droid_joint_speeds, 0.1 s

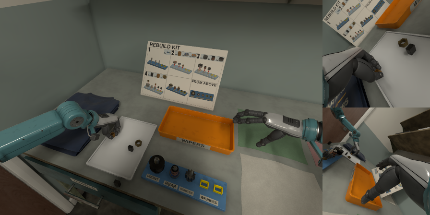R joints 109 34 -143 72 -143 -51 -127, 574 -133 139, 12 56 -82, 18 80 57, 96, tips 15 -12 123, 21 106 124, 4 106 125. L joints 17 62 -21 108 50 -53 17, 482 368 21, 0 0 -100, -98 21 0, 9, tips 16 -34 124, 21 -56 125, 4 -59 126. Torso joints 282. Base. Head 20 41. Camera 157 29 545, 71 26 -66, 34 -94 0

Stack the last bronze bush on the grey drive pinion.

[0.00, 0.00, 0.00, 0.00, 0.00, 0.00, 0.00, 0.00, 0.000, 0.000, 0.000, 0.000, 0.000, 0.000, 0.000, 0.000, 0.000, 0.04, 0.11, 0.07, 0.16, 0.09, -0.14, 0.09, 1.00, 0.000, 0.000, 0.000, 0.000, 0.000, 0.000, 0.000, 0.000, 0.000, 0.000, 0.000, 0.000, 0.00, 0.00, 0.00]
